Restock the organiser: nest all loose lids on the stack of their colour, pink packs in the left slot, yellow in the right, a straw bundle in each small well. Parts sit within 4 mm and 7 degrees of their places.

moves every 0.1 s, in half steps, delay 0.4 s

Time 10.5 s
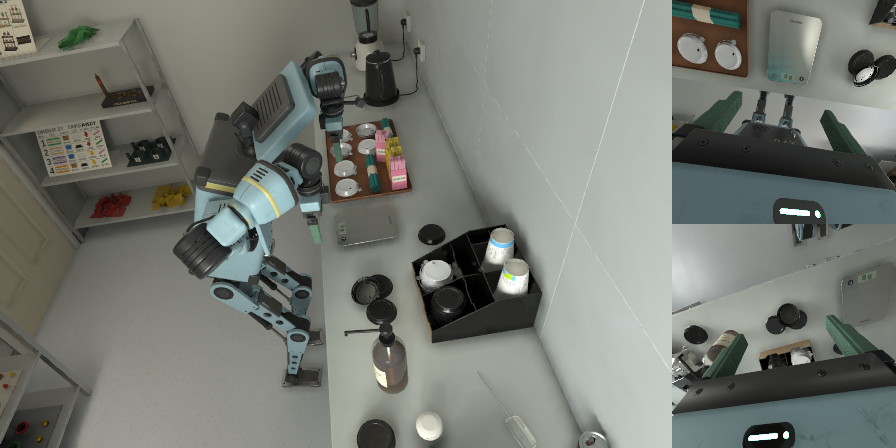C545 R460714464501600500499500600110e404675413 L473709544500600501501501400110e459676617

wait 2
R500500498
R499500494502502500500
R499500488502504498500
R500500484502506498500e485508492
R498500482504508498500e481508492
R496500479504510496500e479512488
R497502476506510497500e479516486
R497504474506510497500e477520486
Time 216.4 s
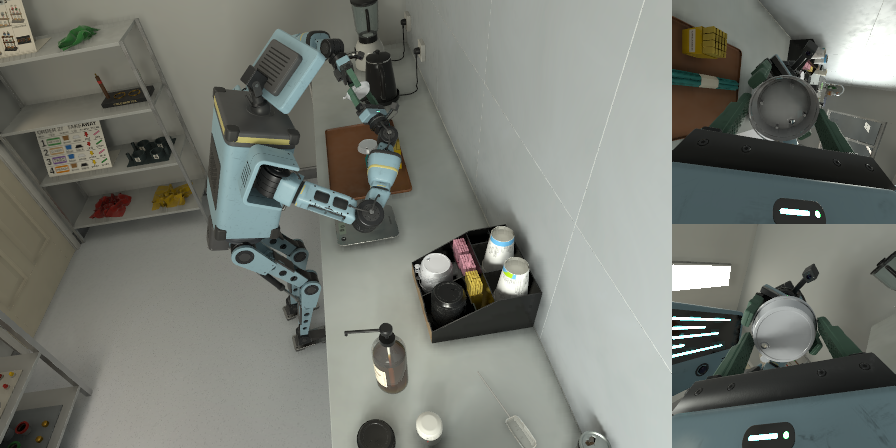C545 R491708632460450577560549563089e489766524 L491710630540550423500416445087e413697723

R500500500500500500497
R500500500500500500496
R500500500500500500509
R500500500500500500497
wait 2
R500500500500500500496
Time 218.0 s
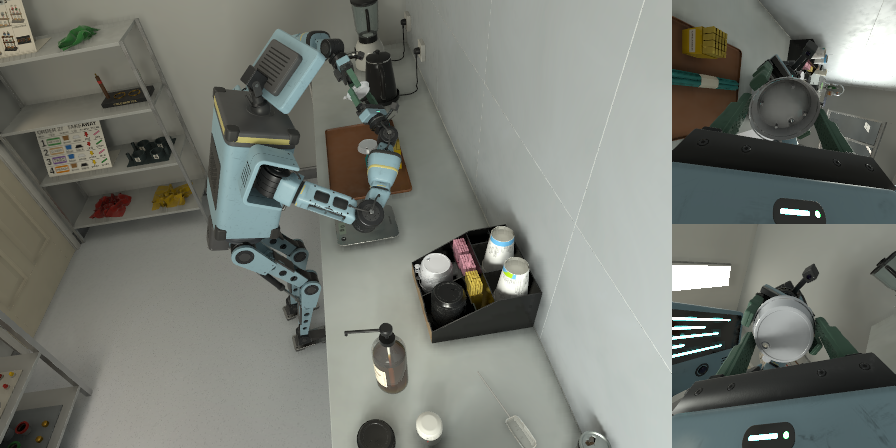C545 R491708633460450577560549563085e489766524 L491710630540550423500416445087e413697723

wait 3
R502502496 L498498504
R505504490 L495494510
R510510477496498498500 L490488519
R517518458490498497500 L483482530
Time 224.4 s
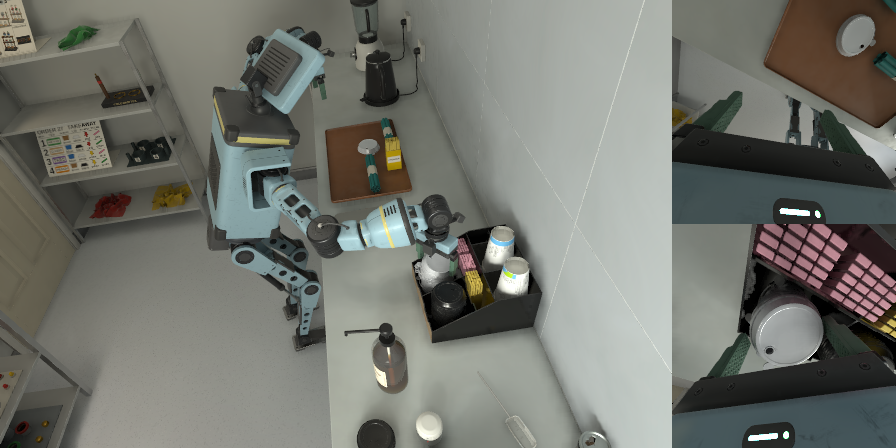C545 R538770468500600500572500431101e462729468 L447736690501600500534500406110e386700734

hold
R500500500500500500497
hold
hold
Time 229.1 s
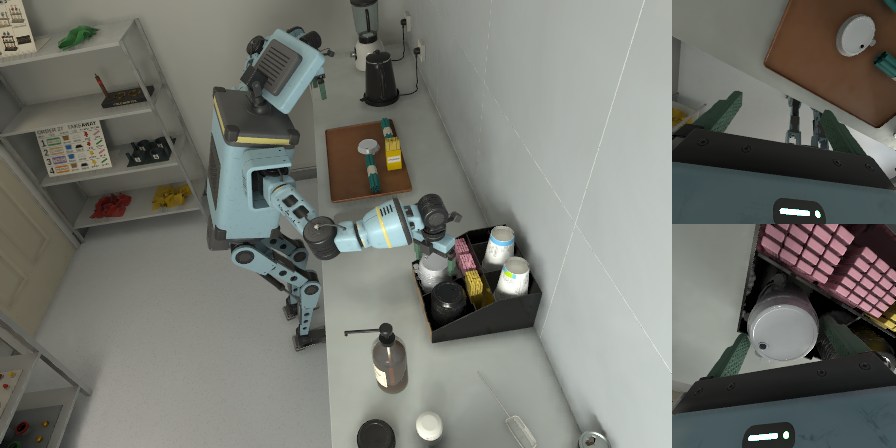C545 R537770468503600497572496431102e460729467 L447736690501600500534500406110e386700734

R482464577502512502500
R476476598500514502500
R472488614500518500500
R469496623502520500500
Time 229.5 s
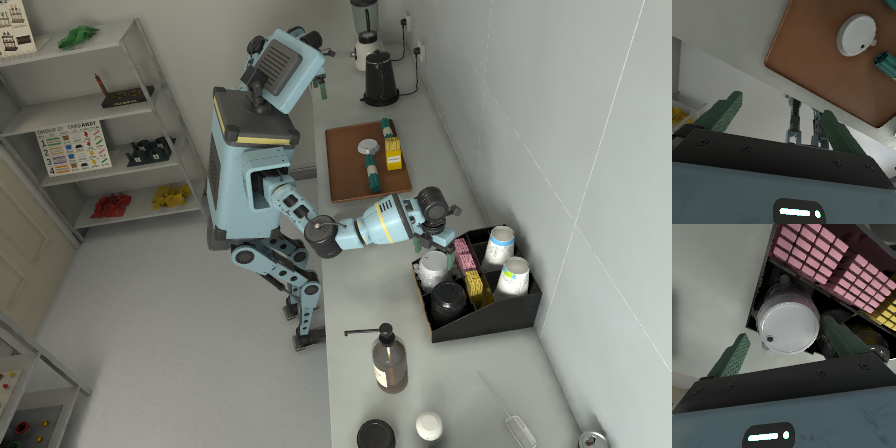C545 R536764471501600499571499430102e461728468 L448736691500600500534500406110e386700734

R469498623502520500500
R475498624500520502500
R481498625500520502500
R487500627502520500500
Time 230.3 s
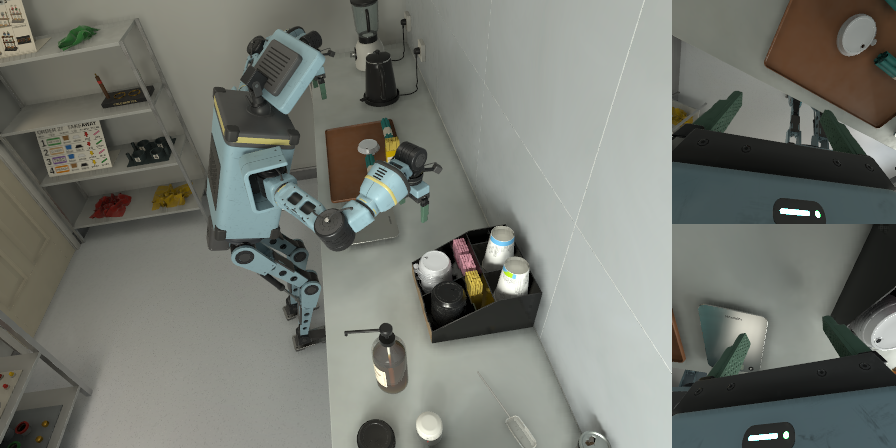C545 R526758519500600499551499414102e470728474 L448736691500600500534500406110e386700734

R481498625502518500500e548474576
R471498622500518500500e546480581
R465498619500518500500e538470580
R457498618500520500500e532472580
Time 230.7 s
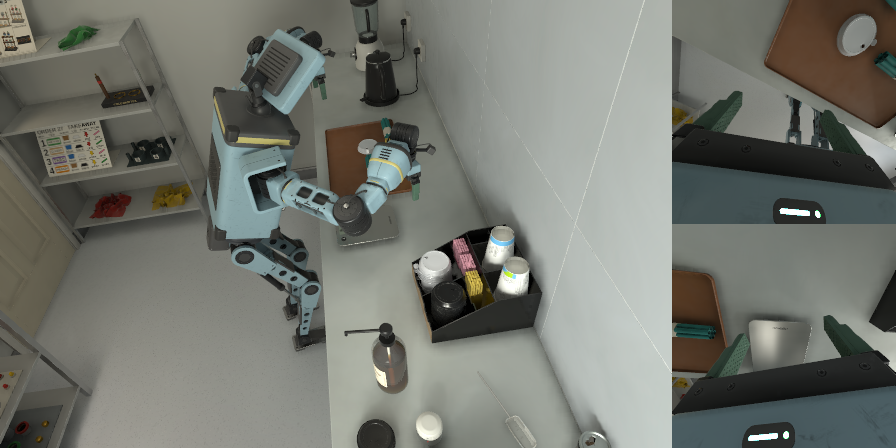C545 R525757546500600499537499407105e482727487 L448736691500600500534500406110e386700734

R452498616500520500504e529482586
R448500615502520500500
R448500613502520498500
R452508614500520500500
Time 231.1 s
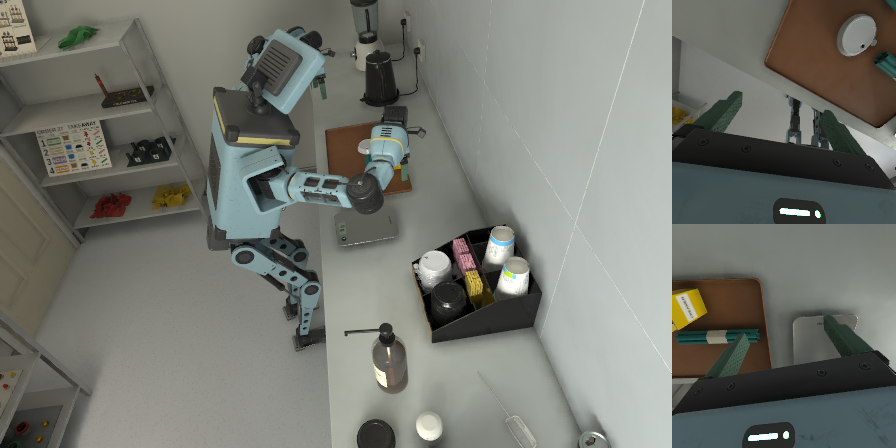C545 R519757573500600499525499403105e492721504 L448736691500600500534500406110e386700734

R458518612500518500500
R464530613500518500500
R470540613502518500500
R472548614502518500500
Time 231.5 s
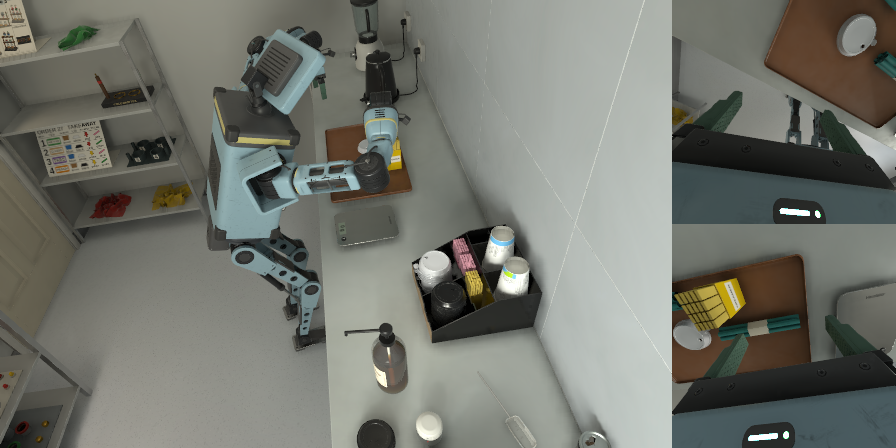C545 R508757598500600500510500400109e498718524 L448736691500600500534500406110e386701734

R472550614500518498500
R472552612500518498500
R474552610502518498500
R477548600502516500500
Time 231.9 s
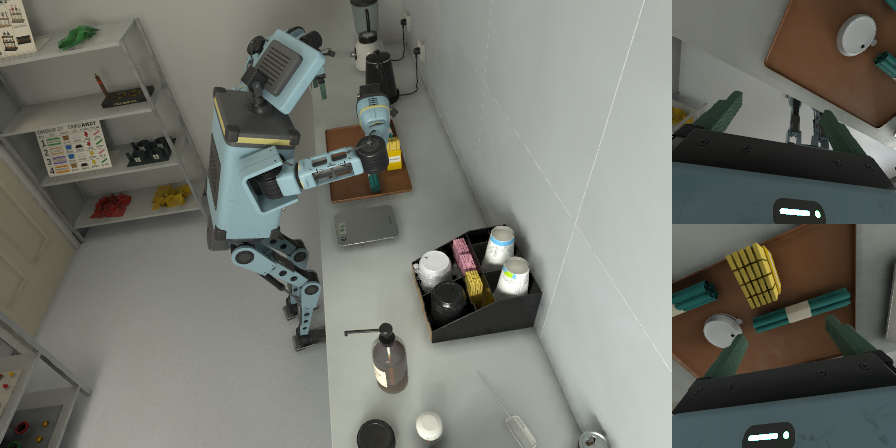C545 R500763623499600499496499400109e499719547 L448736691500600500534500406110e386700734

R481538584502512500500
R488528559500508498500
R494518536500506498500
R498508518
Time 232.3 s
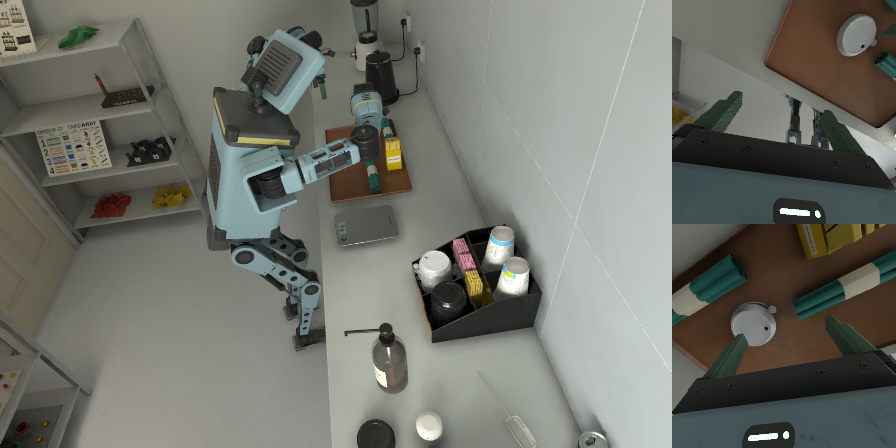C545 R494774648500600499482499402109e492724571 L448736691500600500534500406110e386700734

hold
hold
hold
hold
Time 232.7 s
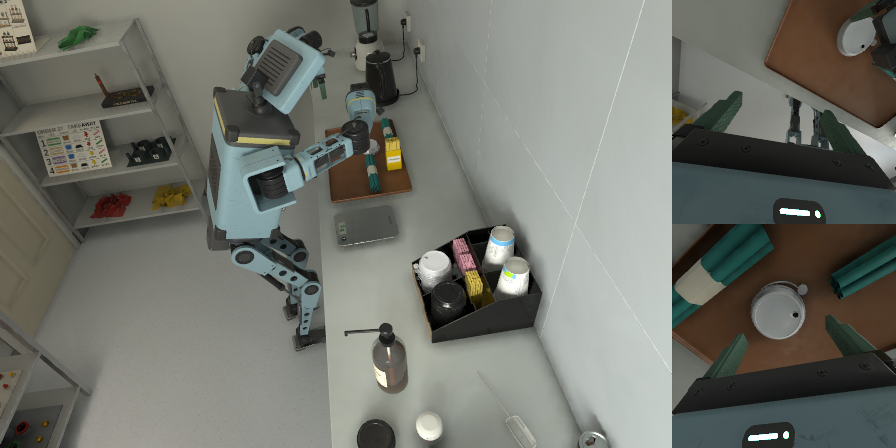C545 R491781662500600499475499403109e485727585 L448736691500600500534500406110e386700734

R502506500500500500497
R504514500502502500496
R506526501
R508534501500502500500
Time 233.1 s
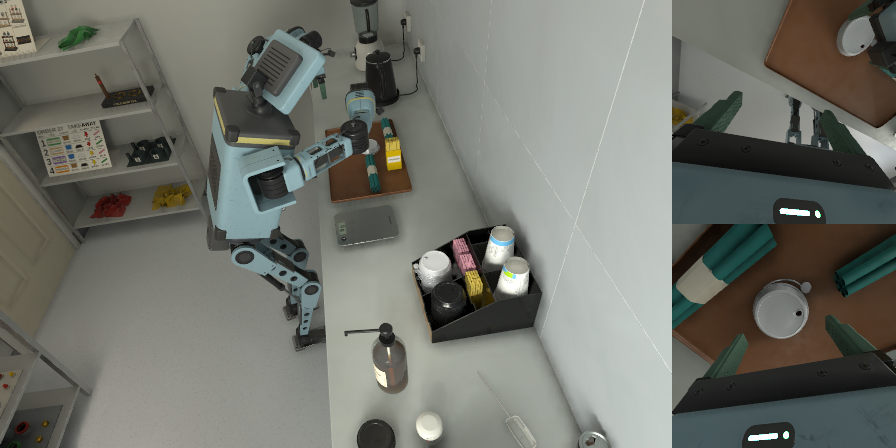C545 R491781662500600499474499403109e484728586 L448736691500600500534500406110e386701734

R508538503500502500500
R506536503
R502530500
R500522500
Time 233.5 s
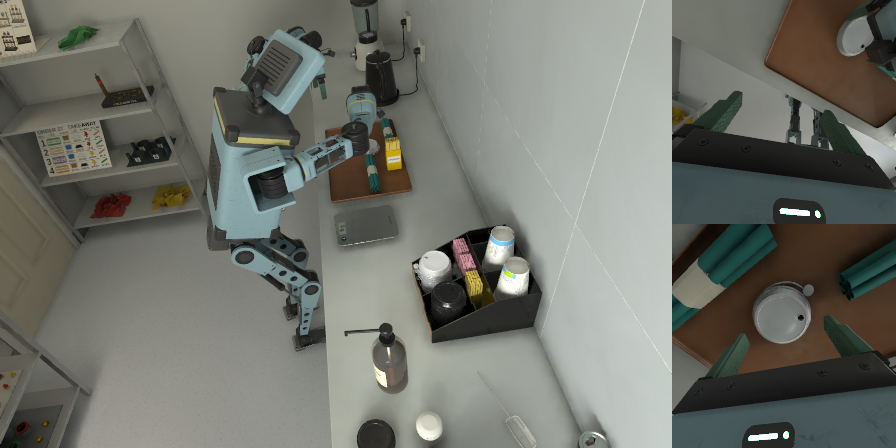C545 R492785662500600500473500404105e484729586 L448736691500600500534500406110e386701734

R500514500
R500508500
R500504500
hold
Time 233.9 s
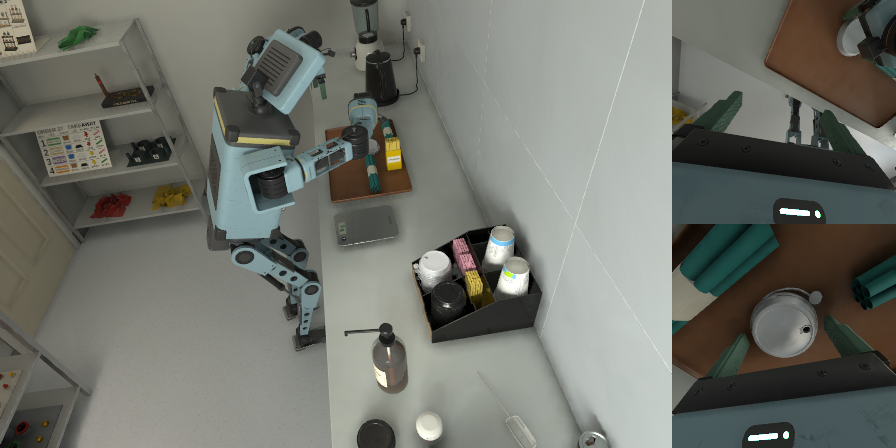C545 R493792663500600500473500404105e484733586 L448736691500600500534500406110e386701734

hold
R500500500500500500497
R500500500500500500496
hold
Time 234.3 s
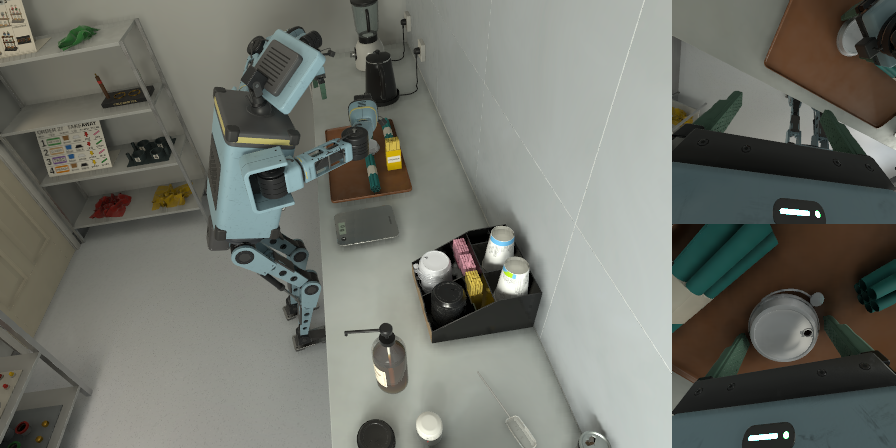C545 R493794663500600500473500404105e484735586 L448736691500600500534500406110e386701734

R500500500500500500497
hold
R500500500500500500497
hold
R500500500500500500497
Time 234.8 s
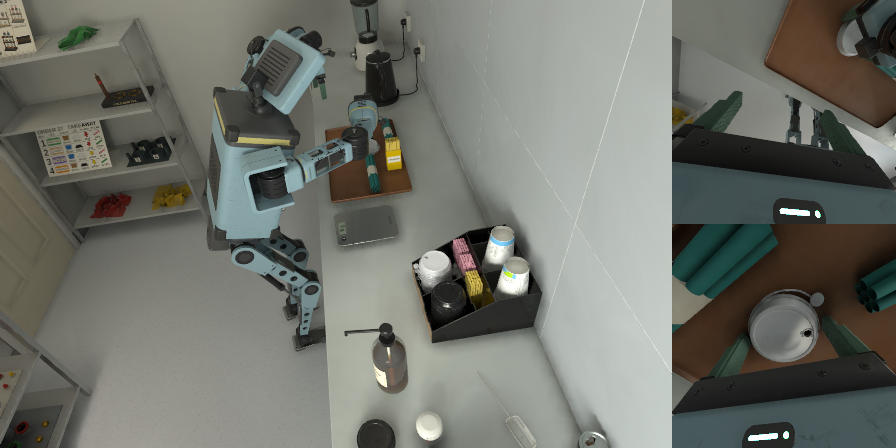C545 R493794663500600500473500404101e484735586 L448736691500600500534500406110e386701734

hold
hold
hold
hold
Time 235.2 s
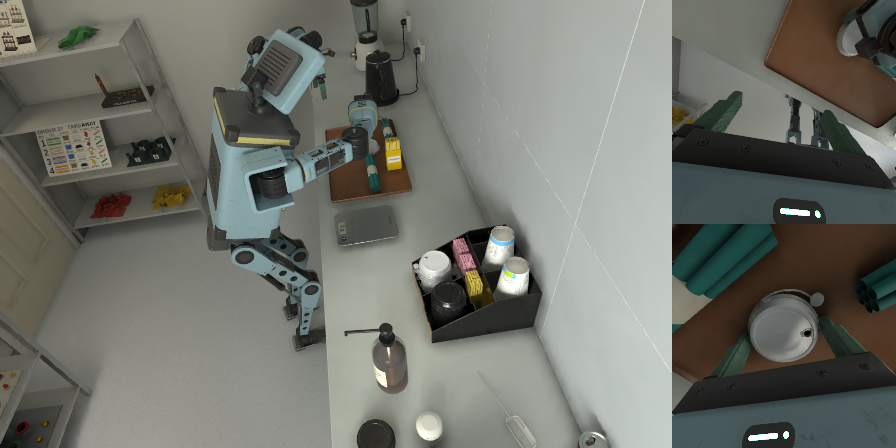C545 R493794663500600500473500404095e484735586 L448736691500600500534500406110e386701734

hold
R500500500500500500497
R500500500500500500496
R500500500500500500509
R500500500500500500497
hold
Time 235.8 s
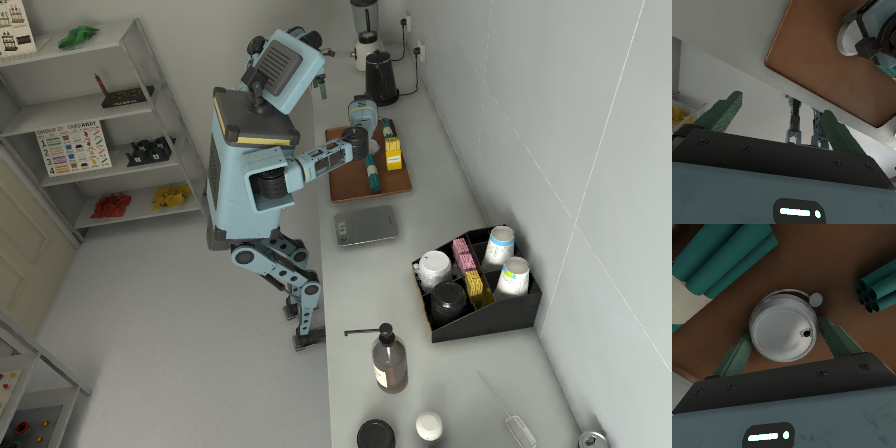C545 R493794663500600500473500404092e484735586 L448736691500600500534500406110e386701734

hold
hold
hold
hold
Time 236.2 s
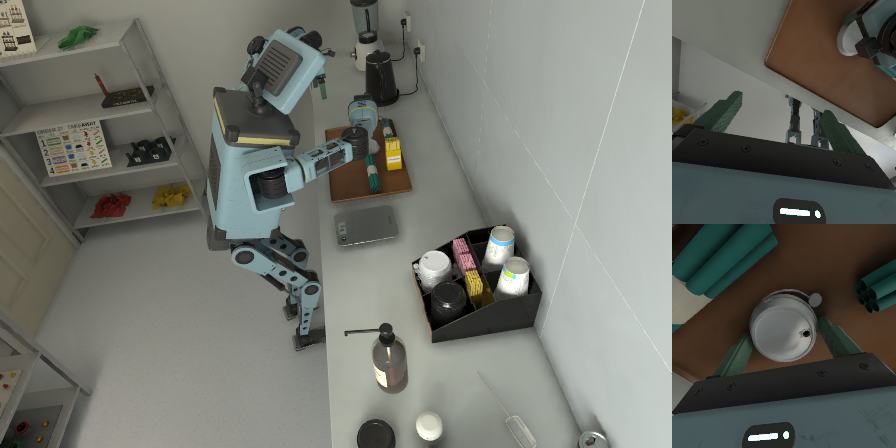C545 R493794663500600500473500404090e484735586 L448736691500600500534500406110e386701734

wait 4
R500492500
R502482498500502500500
R503464492500504500500
R504448480500506500500
R510428465500510500500
R513416449500514500500
